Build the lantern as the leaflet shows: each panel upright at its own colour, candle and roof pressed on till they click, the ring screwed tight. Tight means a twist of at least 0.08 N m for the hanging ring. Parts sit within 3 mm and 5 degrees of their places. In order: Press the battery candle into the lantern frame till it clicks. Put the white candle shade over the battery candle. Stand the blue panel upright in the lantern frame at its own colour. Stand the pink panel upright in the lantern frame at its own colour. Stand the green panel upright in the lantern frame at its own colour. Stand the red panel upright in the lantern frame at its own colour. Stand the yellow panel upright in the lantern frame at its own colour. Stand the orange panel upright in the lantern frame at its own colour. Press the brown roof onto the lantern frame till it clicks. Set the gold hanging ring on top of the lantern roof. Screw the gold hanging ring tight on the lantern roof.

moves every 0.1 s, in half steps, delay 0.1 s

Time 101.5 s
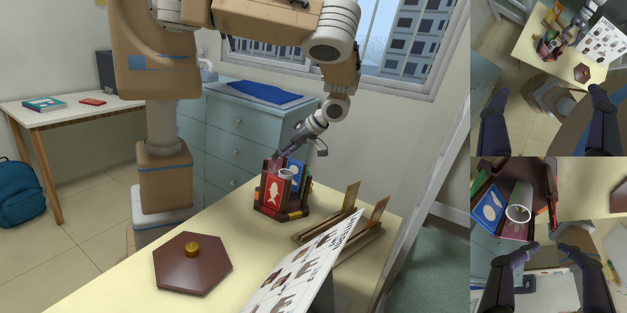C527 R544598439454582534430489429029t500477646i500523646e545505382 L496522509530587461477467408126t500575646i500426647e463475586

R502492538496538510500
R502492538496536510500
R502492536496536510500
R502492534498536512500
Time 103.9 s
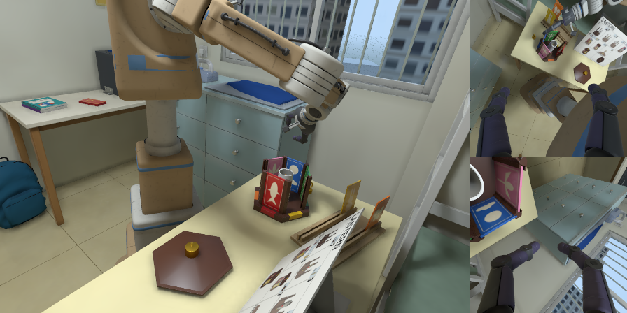C527 R559589472492565576452431554029t500477646i500523646e537524373 L496522509530587461477467408126t500575646i500426647e463475586

R518494506506534520500
R518496504506532520500e494508496
R518496502506532520500
R518498500506532520500
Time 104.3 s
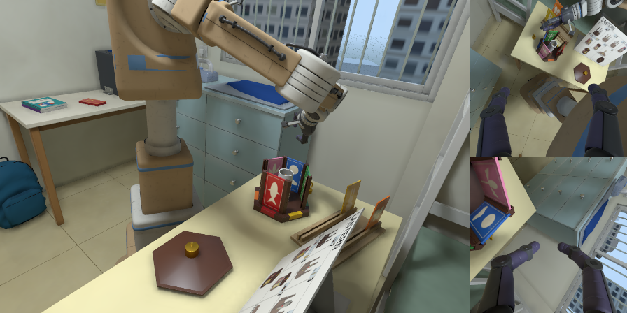C527 R563588473500561579477423560029t500477646i500523646e536526372 L496522509530587461477467408126t500575646i500426647e463475586

R518498498506532520500
R520498496508532520500
R520498496508530520500
R520500494508532522500
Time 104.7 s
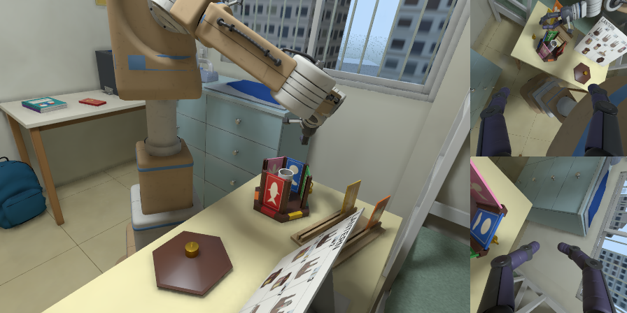C527 R568589473509559581503419559029t500477646i500523646e534529371 L496522509530587461477467408126t500575646i500426647e463475586

R520500494508532522500
R520502492508532522500
R520502490508530520500
R520504488508530520500
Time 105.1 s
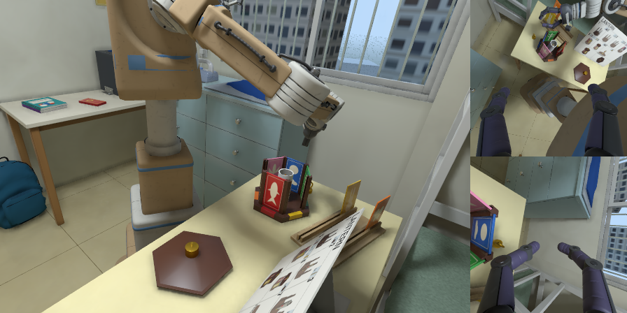C527 R573589471518556581528419551029t500477646i500523646e532532370 L496522509530587461477467408126t500575646i500426647e463475586

R520504488510532520500
R522504486510532520500
R520504484512532520500
R520504482512530520500
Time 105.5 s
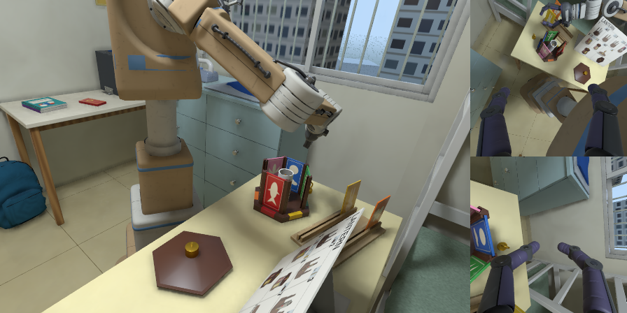C527 R578591469527555579550422537029t500477646i500523646e529535369 L496522509530587461477467408126t500575646i500426647e463475586

R520506482512530520500
R520508482512530520500
R518508480512530520500
R520508478512532520500
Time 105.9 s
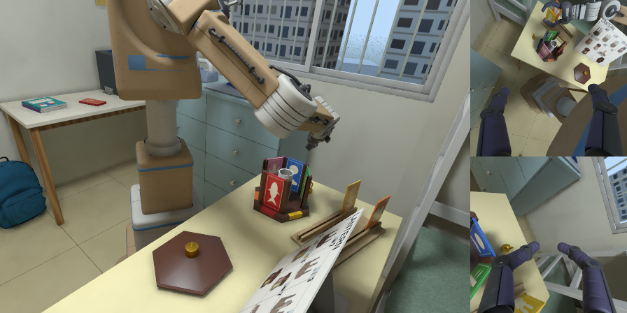C527 R583593465536553577568429517029t500477646i500523646e526537368 L496522509530587461477467408126t500575646i500426647e463475586

R520508476512532518500e492508498
R520510474514532518500
R520508472514530518500
R518512472514530520500 L496498500
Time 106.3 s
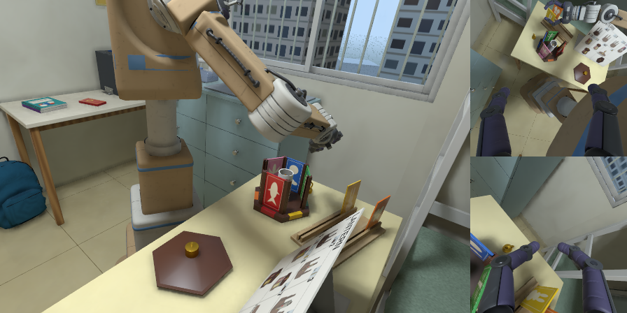C527 R588595460545552572579439494029t500477646i500523646e524539366 L496522509530587461477467408126t500575646i500426647e463475586

R518510472514530518500
R516512470516530518500
R516512468516532518500
R516512468516532516500
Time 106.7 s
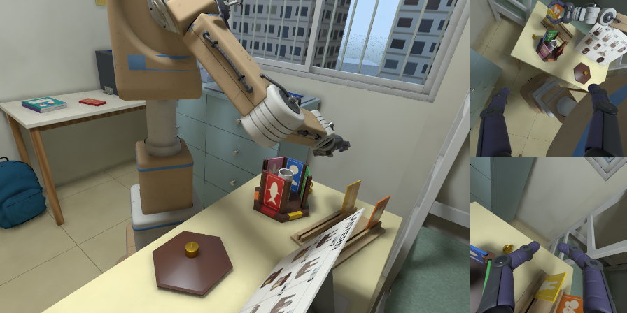C527 R593598453553551567583452471029t500477646i500523646e521542365 L496522509530587461477467408126t500575646i500426647e463475586

R516512466516532516500
R514512466516530516500
R514514464516530516500
R512514464516530514500
